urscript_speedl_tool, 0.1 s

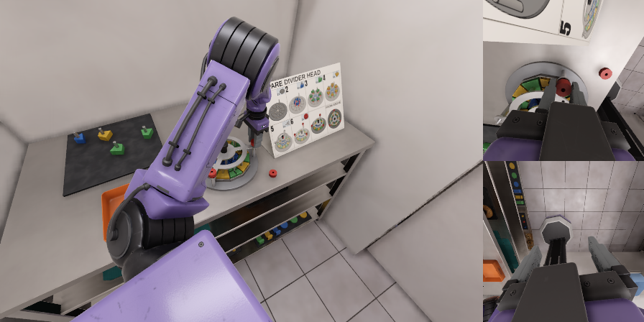R 371 243 -5, 0 100 0, 62 0 -79, 94. L 52 530 580, 1 100 0, 50 0 -87, 30. Base. Head 52 48. Camera 628, 0 74 67, 100 0 0

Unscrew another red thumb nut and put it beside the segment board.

speedl(in_tool([0.000, 0.000, 0.000, 0.00, 0.00, 0.00]), a=5) # right
rq_move(0) # right
speedl(in_tool([0.000, 0.000, 0.000, 0.01, 0.00, -1.95]), a=5) # left
rq_move(255) # left
set_base([0.000, 0.000, 0.00])
set_head([0.00, 0.00])
